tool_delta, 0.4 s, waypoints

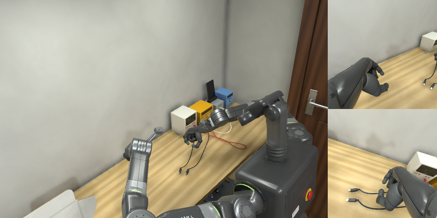R 69 923 1137, -29 91 -30, -71 1 71, 8, tips 18 31 106, 18 64 108, 6 44 74, -10 40 66, -21 39 59. L -145 780 906, 22 92 32, 69 8 -72, 14, tips 15 -27 124, 15 -68 125, 6 -43 74, -10 -40 66, -21 -39 60. Base. Camera 1012, -4 52 86, 100 7 0

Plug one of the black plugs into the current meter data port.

R550484555520494452501t500500500i500500500m500500500r500500500l500500499 L500500500500500500501t500501500i499500500m500500500r500500500l500500500
